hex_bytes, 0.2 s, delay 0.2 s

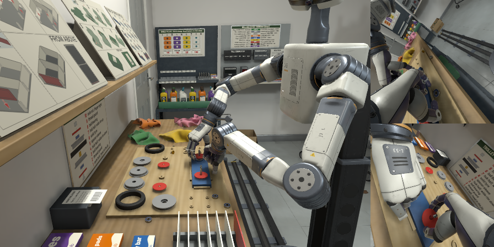R 50 469 1052, -1 100 1, -84 0 -54, 44, tips 15 18 124, 24 77 125, 7 76 124, -10 43 56, -22 42 51. L 102 497 960, -25 97 1, -6 0 -100, 22, tips 16 -20 106, 17 -72 107, 6 -44 74, -10 -40 66, -21 -39 60. Base. Camera 522, -1 29 96, 100 2 0

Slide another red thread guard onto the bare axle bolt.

7FE7FF8047FD7FF84CAFA80278D81280884B80A80183480980080080080080080080B80182D800800800DBC8067B3800808835807800800800800800800800800800800800800
